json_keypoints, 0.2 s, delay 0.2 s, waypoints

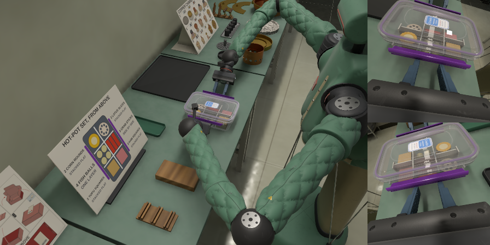R 576 -109 882, 10 81 -57, 99 -13 0, 40. L 606 130 882, -10 -81 -57, -99 13 0, 40. Base. Camera 408 1195 1863, 19 -72 -67, -97 -26 0
{"right": {"points": [564.0, -206.6, 950.4, 546.4, -105.2, 881.7, 606.0, -112.7, 881.6]}, "left": {"points": [618.2, 227.3, 951.4, 575.9, 133.8, 882.4, 635.4, 126.0, 882.5]}, "base": [0.0, 0.0, 0.000]}

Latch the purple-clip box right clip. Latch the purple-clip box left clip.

{"right": {"points": [563.9, -203.5, 966.4, 547.0, -102.2, 897.5, 606.5, -110.1, 897.4]}, "left": {"points": [618.4, 223.6, 966.9, 576.1, 130.2, 897.8, 635.6, 122.5, 897.8]}, "base": [0.3, -0.4, 0.000]}
